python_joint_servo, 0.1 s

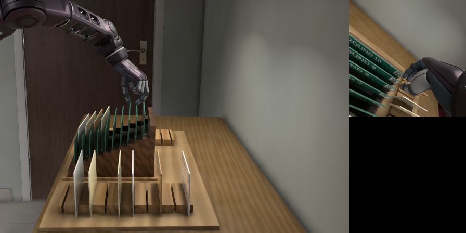R joints 121 23 -123 94 -96 62 -103, 572 -66 246, -7 -4 -100, 99 -10 -6, 12, tips 12 27 104, 20 52 105, 6 51 105, -8 34 55, -18 33 50. Torso joints 653. Base. Camera 574 -1237 521, 10 96 -26, 100 -9 4
arm.servo_j([2.118, 0.395, -2.149, 1.637, -1.684, 1.075, -1.798])
arm.gripper.move(0.012)
arm.move_thumb(0.012, 0.027, 0.104)
arm.move_index(0.020, 0.052, 0.105)
arm.move_middle(0.006, 0.051, 0.105)
arm.move_ring(-0.008, 0.034, 0.055)
arm.move_little(-0.018, 0.033, 0.050)
torso.move(0.653)
base.move(0.000, 0.000, 0.000)

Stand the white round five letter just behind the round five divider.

arm.servo_j([2.059, 0.452, -2.162, 1.502, -1.680, 1.022, -1.966])
